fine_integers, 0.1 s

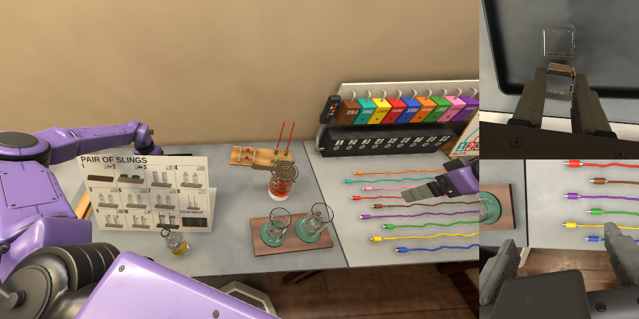R 504 -337 1118, 21 15 -97, 57 -82 0, 94. L 468 547 864, 0 0 -100, 25 -97 0, 29. Base. Head 20 51. Camera 122 26 1536, 59 21 -78, 34 -94 0
50426,-33701,111823,-28971,-9114,-3849,9400,46815,54657,86399,-31145,-4006,-36,2931,0,0,0,3478,8886

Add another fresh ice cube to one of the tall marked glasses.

50394,-33725,111831,-28970,-9114,-3854,9400,47024,53622,90431,-31126,-4146,-21,2,9,-4,3,3463,8886
